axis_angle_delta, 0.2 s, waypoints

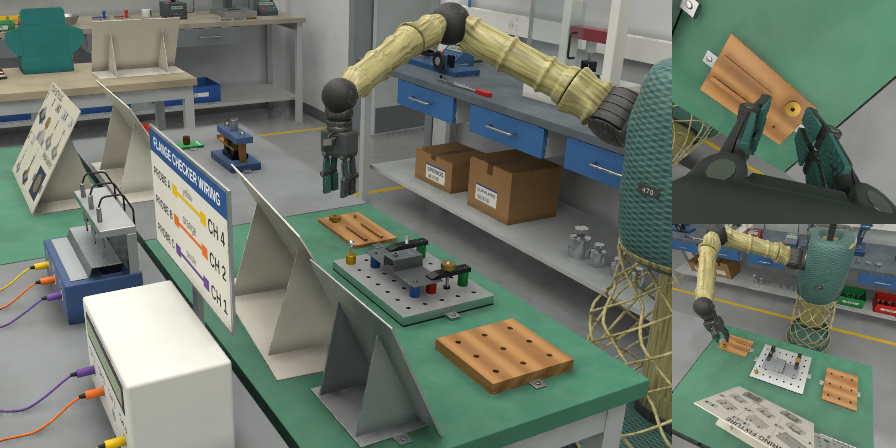R 769 -476 111, 0 2 -100, 35 -94 -2, 43. Camera 1745 1141 753, -48 -80 -37, -86 51 1

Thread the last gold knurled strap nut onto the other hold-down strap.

position: 0.0 -1.7 -3.4; rotation: -0.19 -0.01 0.98 3.7
